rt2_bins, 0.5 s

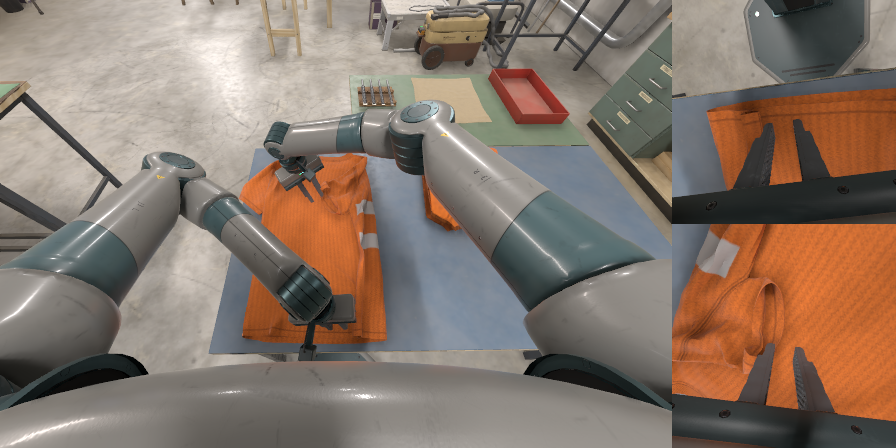R 662 71 839, 13 -24 -96, -47 84 -27, 26. L 256 -2 835, 1 -21 -98, -1 98 -21, 26. Base. Head 0 57. Camera 126 2 1500, 54 0 -84, 0 -100 0

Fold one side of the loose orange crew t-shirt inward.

0 116 126 166 161 145 109 182 162 152 157 154 128 128 182 128 128 128 128 128
